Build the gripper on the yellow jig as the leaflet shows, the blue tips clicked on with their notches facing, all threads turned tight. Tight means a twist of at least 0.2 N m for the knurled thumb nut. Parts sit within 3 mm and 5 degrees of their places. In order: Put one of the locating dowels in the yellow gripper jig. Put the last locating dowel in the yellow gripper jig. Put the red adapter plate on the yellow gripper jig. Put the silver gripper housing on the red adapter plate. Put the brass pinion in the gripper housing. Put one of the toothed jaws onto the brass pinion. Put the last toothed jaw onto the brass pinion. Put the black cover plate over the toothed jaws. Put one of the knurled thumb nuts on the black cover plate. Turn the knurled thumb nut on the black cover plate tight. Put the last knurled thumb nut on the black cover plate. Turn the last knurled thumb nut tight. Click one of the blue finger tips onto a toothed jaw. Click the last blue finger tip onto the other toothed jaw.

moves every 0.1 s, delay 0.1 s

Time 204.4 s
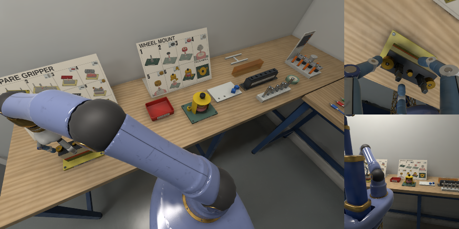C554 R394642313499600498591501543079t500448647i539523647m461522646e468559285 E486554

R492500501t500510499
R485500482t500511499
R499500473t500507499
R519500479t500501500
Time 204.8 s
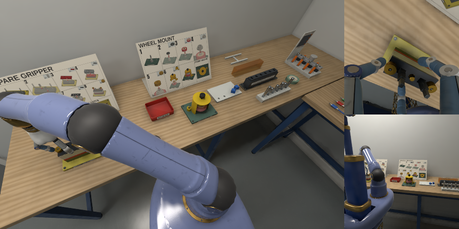C554 R390642310500600499591501542072t500457646i539523647m461522646e466563286 E486554

R517498496t500498500
R503499511t500497501
R495501517
R496500518t500498500
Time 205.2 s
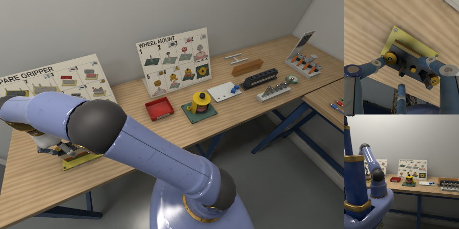C554 R395642309499600498591501542074t500455647i539523647m461522646e469558284 E486554

R499500522t500501500
R500501521t500505499
R492500502t500510500
R483500481t500510499
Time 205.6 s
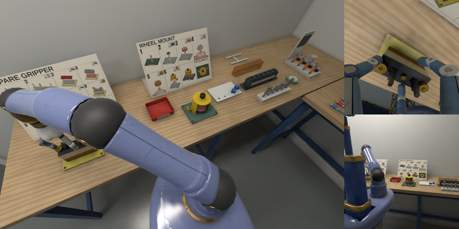C554 R393642316500600499591501542078t500450647i539523647m461522646e468561287 E486554

R491500474t500507499
R506500480t500501500
R516498490t500498500
R516499497
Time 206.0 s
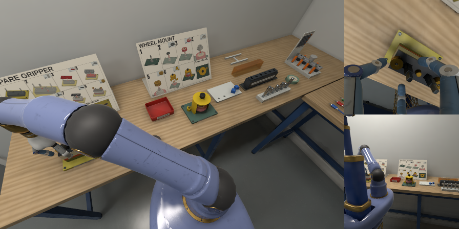C554 R392642307499600499591501542072t500458646i539523647m461522646e466561283 E486554

R510500505t500498500
R505500510
R502500511
R502500511
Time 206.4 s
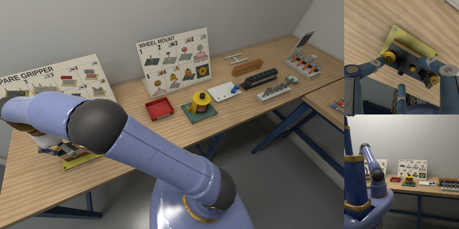C554 R396642309499600499591501542075t500454646i539523647m461522646e470557283 E486554

R502500513
R502500515t500504500
Rt500507500
Rt500512500
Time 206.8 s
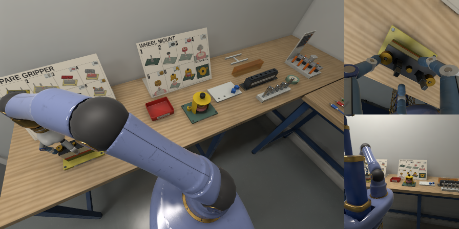C554 R396642312499600498590501544080t500445647i539523647m461522646e470557285 E486554

Rt500515500
Rt500517499
Rt500518499
R502500510t500520498
Rt500521498
R502500514t500522497
R502500519t500523497
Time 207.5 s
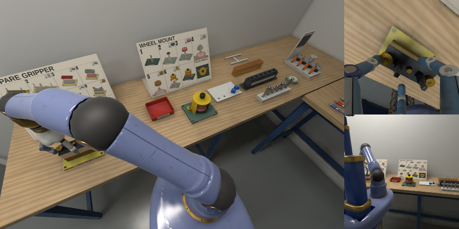C554 R396642311499600498589502545079t500447647i539523647m461522646e470557286 E486554

R502500521t500525496
R502500522t500526496
R501500521t500528495
R501500518t500531495
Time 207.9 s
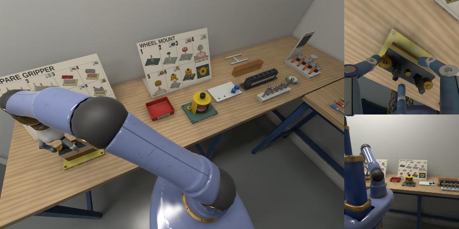C554 R395642315499600498589502545081t500445647i539523647m461522646e469559287 E486554

R503500509t500533494
R499499498t500511497
R495500496t500487503
R494501498t500481504
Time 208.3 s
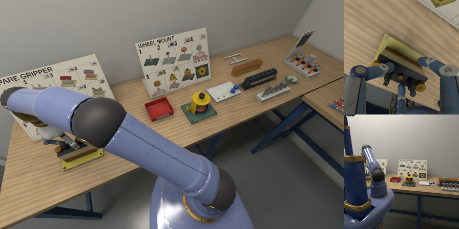C554 R394642317500600499591501542061t500474642i539523647m461522646e468561288 E486554

R496499500t500485503
R496500501t500487502
R492500499t500490501
R488500496t500494501
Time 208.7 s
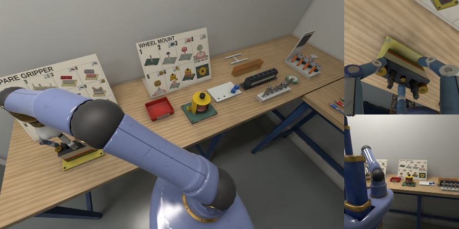C554 R392642317500600499591501542074t500456646i539523647m461522646e466562288 E486554

R489500489t500500501
R493500482t500502500
R497499485
hold
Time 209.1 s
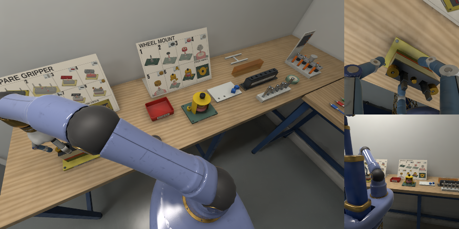C554 R388642311500600499591501542075t500454647i539523647m461522646e464565286 E486554

Rt500501500
hold
hold
R505500494
R512499487
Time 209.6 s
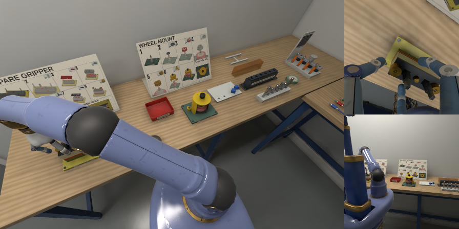C554 R388642311500600499591501542074t500455647i539523647m461522646e464565285 E486554

R517498488
R518499495
R512500503
R506500509
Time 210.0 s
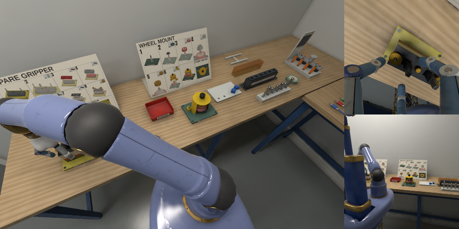C554 R394642307499600499591501542074t500455647i539523647m461522646e469558282 E486554

R503500511
R502500511
R502500512
R502500514
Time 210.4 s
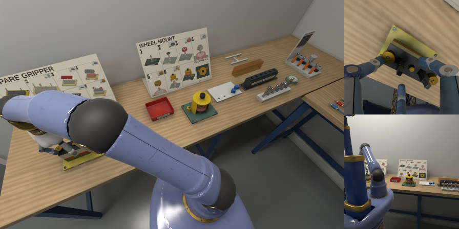C554 R396642310500600498590501543076t500452647i539523647m461522646e470557284 E486554

R502500514t500506499
Rt500509499
Rt500511499
Rt500513499
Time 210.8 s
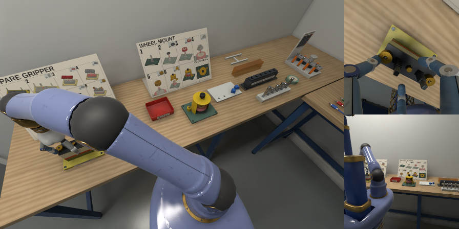C554 R397642311500600498589501545079t500447647i539523647m461522646e470557286 E486554

Rt500514499
Rt500516498
Rt500517498
R500500513t500518498
R500499517t500519498
R500500521t500519497
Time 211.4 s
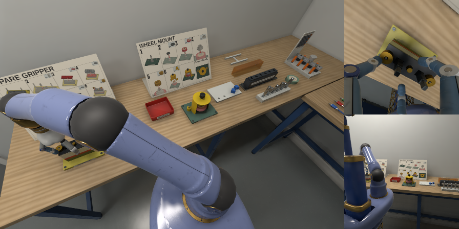C554 R396642311500600497589501546078t500449647i539523647m461522646e470557286 E486554

R499500522t500520497
R498500522t500522497
R497500521t500523497
R496500519t500524496
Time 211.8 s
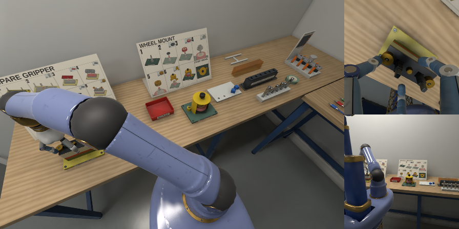C554 R395642313500600497588502548078t500449647i539523647m461522646e469559287 E486554

R497500516t500525496
R501500507t500527495
R501499497t500524495
R499499495
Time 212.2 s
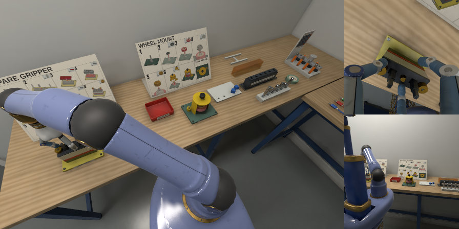C554 R393642315499600499591501542067t500466645i539523647m461522646e467561286 E486554

R498500502t500502499
R497500506t500495501
R492499502t500488503
R488500493t500485503
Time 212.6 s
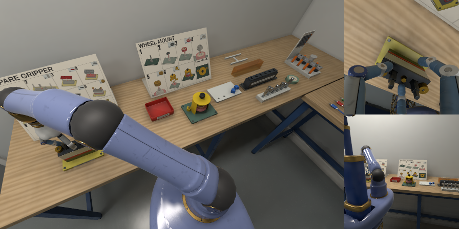C554 R392642317500600499591501542064t500470643i539523647m461522646e466563287 E486554

R490500485t500487502
R495500483t500492501
R498499489
hold
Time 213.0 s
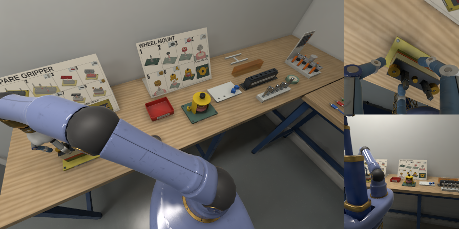C554 R388642311500600499591501542074t500456646i539523647m461522646e464565286 E486554

hold
R508500493
R515500486
R518498489
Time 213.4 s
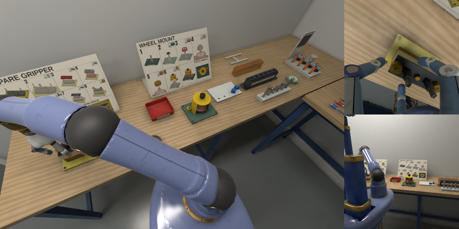C554 R390642308500600499591501542074t500455646i539523647m461522646e465563284 E486554

R516499497
R511500505
R505500510
R502500511
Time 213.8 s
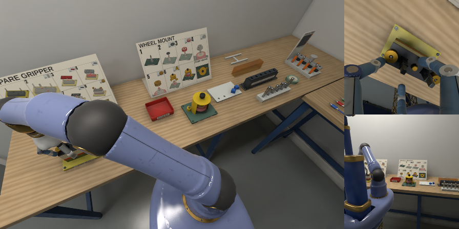C554 R396642308499600499591501542074t500455646i539523647m461522646e470557282 E486554

R502500511
R502500513
R502500514t500505500
R501500513t500508500
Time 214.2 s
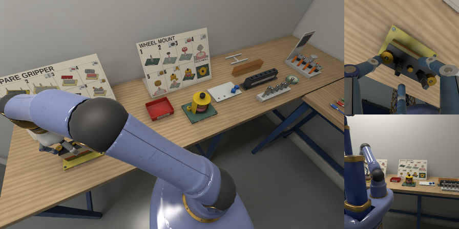C554 R396642311500600498590501544079t500448647i539523647m461522646e470557285 E486554

Rt500511500
Rt500513500
Rt500515499
Rt500517499
Rt500518498
R502500511t500520498
R502500514t500521497
